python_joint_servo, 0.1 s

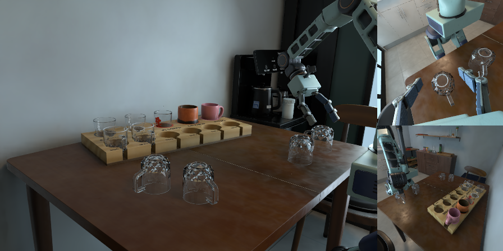R joints 44 45 15 85 -17 97 -4, 314 -248 111, -67 24 -70, 34 94 0, 106. Torso joints 241. Camera -81 898 373, 65 -71 -26, -73 -68 2
arm.servo_j([0.765, 0.779, 0.260, 1.487, -0.291, 1.695, -0.071])
arm.gripper.move(0.106)
torso.move(0.241)

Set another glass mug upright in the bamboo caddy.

arm.servo_j([0.763, 0.795, 0.257, 1.491, -0.293, 1.676, -0.068])
